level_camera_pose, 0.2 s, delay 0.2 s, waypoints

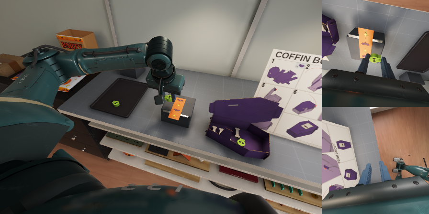R 526 291 157, 15 98 -13, -31 -7 -95, 24. L 29 339 398, 15 93 34, -92 1 39, 32. Base. Head 31 45. Camera 1304, 0 70 71, 100 0 0
R632573289515598487469493405024 L507585349515593534408501539032 B500500500 E500500

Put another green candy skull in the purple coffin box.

R632573289515598488468493405024 L534587337515593533407502537027 E499500
